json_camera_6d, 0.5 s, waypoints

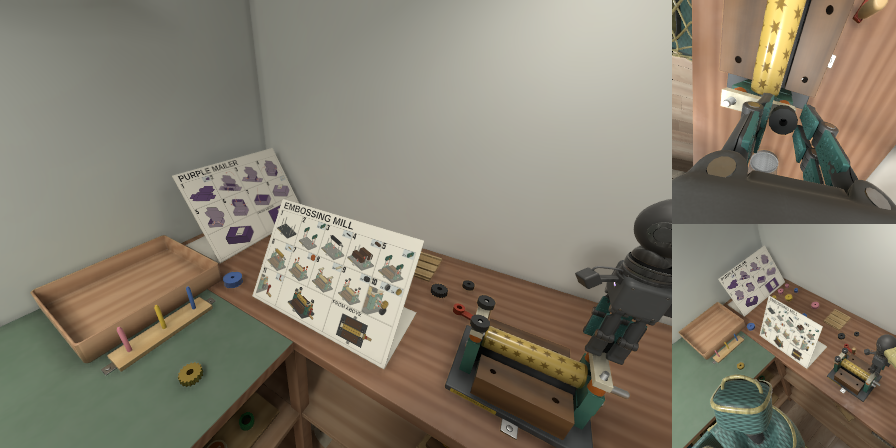R 488 210 526, -1 88 47, 56 -39 73, 38. Base. Camera 598, 0 -88 -47
{"arm": {"position": [0.488, 0.210, 0.526], "rotation": [-0.830, -0.270, 0.489, 0.558, -0.390, 0.733], "gripper": 0.038}, "base": [0.000, 0.000, 0.000]}

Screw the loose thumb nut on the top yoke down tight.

{"arm": {"position": [0.476, 0.207, 0.536], "rotation": [-0.830, -0.269, 0.489, 0.558, -0.391, 0.732], "gripper": 0.038}, "base": [0.000, 0.000, 0.000]}
